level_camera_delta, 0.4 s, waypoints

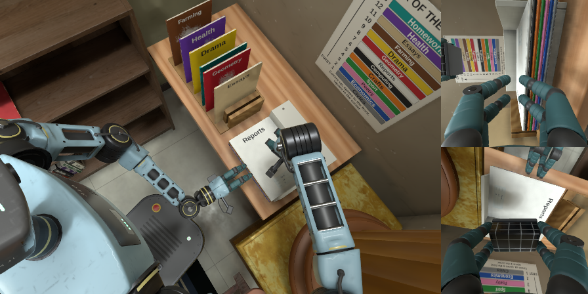R 212 700 215, 17 96 20, -75 0 66, 67, tips 19 -41 132, 19 42 131, -19 42 131, -19 -41 132. L 111 871 191, 85 6 53, -6 100 -3, 12, tips 19 15 130, 19 -14 130, -19 -15 130, -19 15 130. Base. Camera 1724, 3 95 31, 100 -3 0

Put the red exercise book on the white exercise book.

R499499500500500500485t500518498i497469495m498468495r499531494 L406474617548499527501t500501500i500499501m500500501r500500500 B500500500
